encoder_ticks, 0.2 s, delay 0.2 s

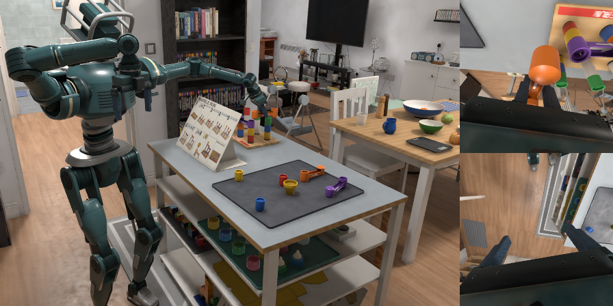R joints 130 39 -106 93 -59 98 -128, 443 -187 431, 0 0 -100, 0 100 0, 110. L joints 67 95 -78 78 73 -61 47, 373 726 198, 23 40 -89, -84 55 3, 24. Torso joints 473. Base. Camera 1402 -973 779, -55 75 -38, 80 60 1
3526,2493,838,3110,1375,3166,593,110,2810,3124,1164,2937,2876,1355,2586,24,473,0,0,2048

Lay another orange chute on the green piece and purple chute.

3525,2493,838,3111,1374,3165,593,110,2833,3243,1088,2923,2924,1427,2566,13,474,0,0,2048
